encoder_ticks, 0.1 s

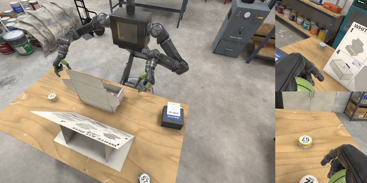R joints 30 62 -21 116 47 -75 73, 509 -327 91, 21 35 -91, 85 -52 0, 44, tips 15 6 124, 15 87 125, 6 43 74, -10 40 66, -21 39 60. L joints 27 49 -16 133 23 -83 111, 512 252 181, 65 -50 -57, -62 -79 -1, 15, tips 15 -26 125, 15 -68 126, 7 -44 74, -10 -40 66, -22 -39 59. Torso joints 336. Base. Camera 974 425 767, -58 -22 -78, -37 93 1
2387,2756,1805,3368,2580,1194,2884,44,15,6,124,15,87,125,6,43,74,-10,40,66,-21,39,60,2360,2608,1863,3564,2306,1102,3309,15,15,-26,125,15,-68,126,7,-44,74,-10,-40,66,-22,-39,59,336,0,0,2048

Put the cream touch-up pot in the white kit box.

2358,2734,1788,3355,2538,1225,2890,44,14,6,124,15,87,125,6,43,74,-10,40,66,-21,39,60,2360,2608,1863,3564,2306,1102,3309,15,15,-25,125,14,-68,126,7,-44,74,-10,-40,66,-21,-39,59,336,0,0,2048
